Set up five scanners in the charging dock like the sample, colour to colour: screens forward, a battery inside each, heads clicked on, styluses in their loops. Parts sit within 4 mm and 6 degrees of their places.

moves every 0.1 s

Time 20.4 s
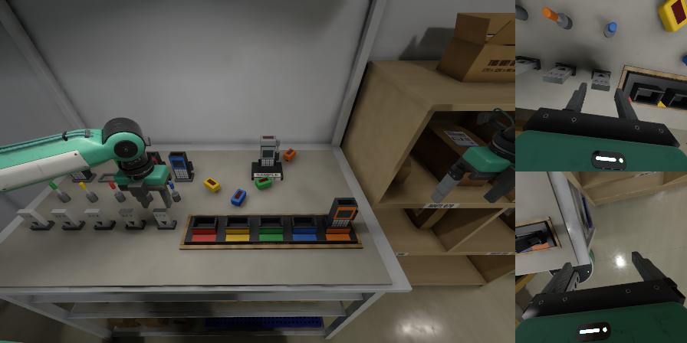C542 R614590325500600500600500499110e660549245 L431614343500600501600500500051e352559292

hold
L499504497
L499509496500499499500
L500513497
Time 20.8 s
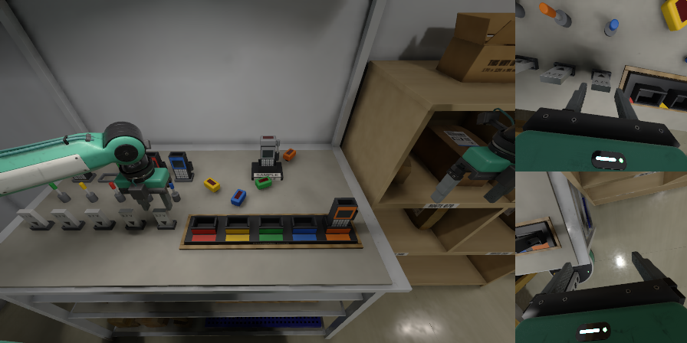C542 R614590325500600500600500499110e660549245 L430616342501600500600499501051e352560292

L500515498
L499512499
L499507499500500500500
L500503499
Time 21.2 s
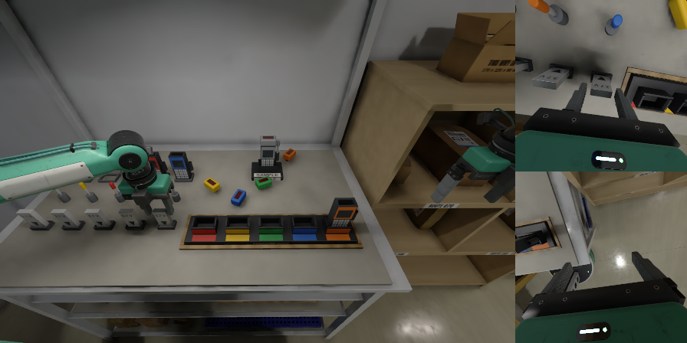C542 R614590325500600500600500499110e660549245 L430621342500600500600500501051e352562292

hold
hold
L499499499500500500460
L499499499500500500460
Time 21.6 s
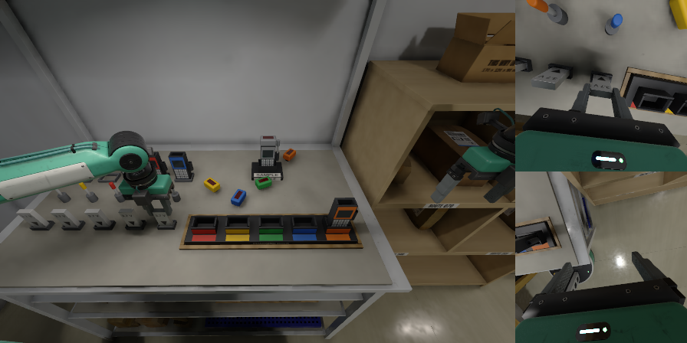C542 R614590325500600500600500499110e660549245 L430621342500600500600500501037e352562292

L500499499500500500461
L500499499
L500498499
L499492499
L501484499
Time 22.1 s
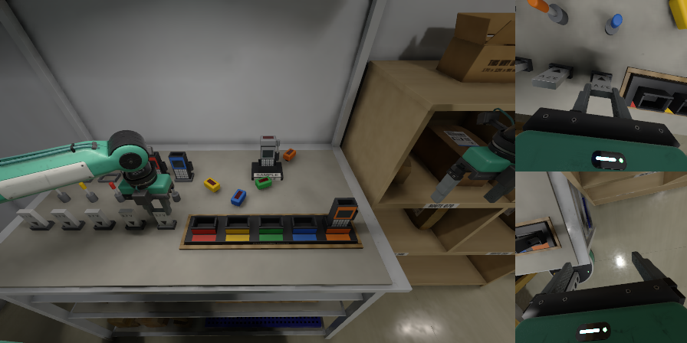C542 R614590325500600500600500499110e660549245 L430620342500600500600500501037e352562292

L506473499
L514467499e507487513
L528467498e517486524
L541472498e523489533
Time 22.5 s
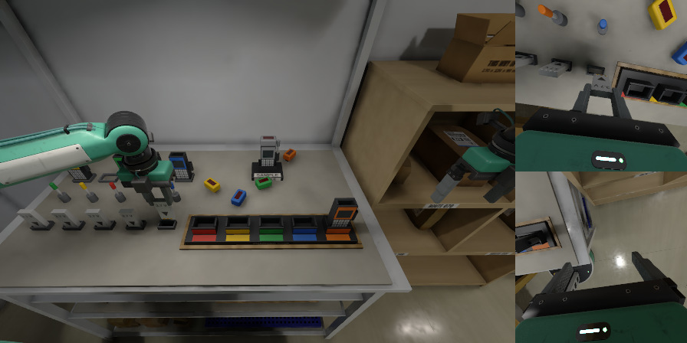C542 R614590325500600500600500499110e660549245 L437608342501600500600499501037e355557297

L549478498e531490539
L551482498
L552486497
L553487497
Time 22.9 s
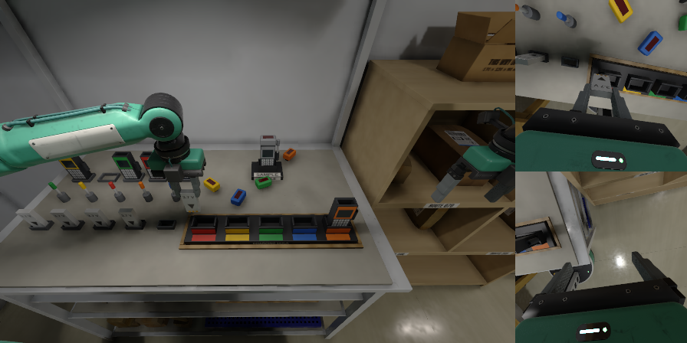C542 R614589325500600500600500499110e660549245 L458600341500600500600500501037e370553313

L553487497
L553487497
L553487496
L553487496e551489526
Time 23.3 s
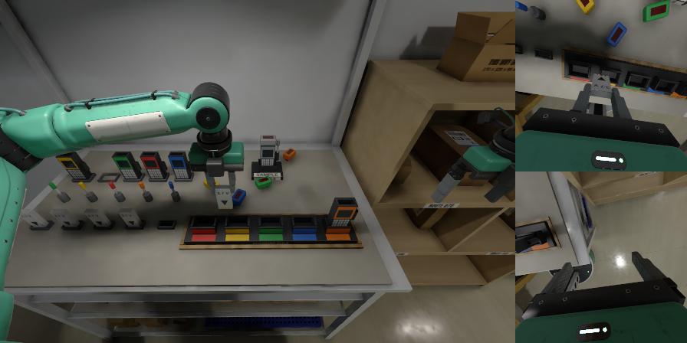C542 R614589325500600500600500499110e660549245 L481595340500600500600500501037e390550327

L552487497e551487522
L553487496e552488519
L552488496
L553487497501501499500
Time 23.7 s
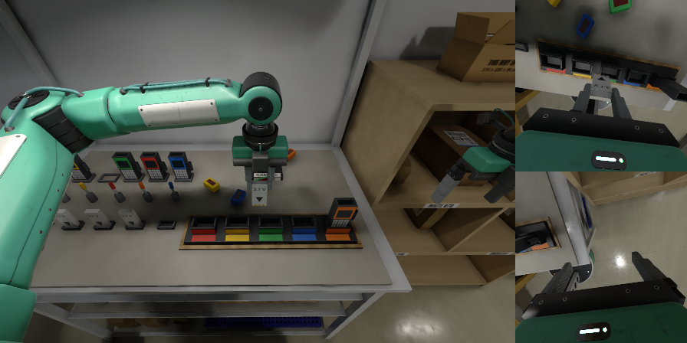C542 R614590325500600500600500499110e659549245 L504590338500600500600500501037e411545335

L553487497
L553487497
L552486497500500500500
L552486497e554488499
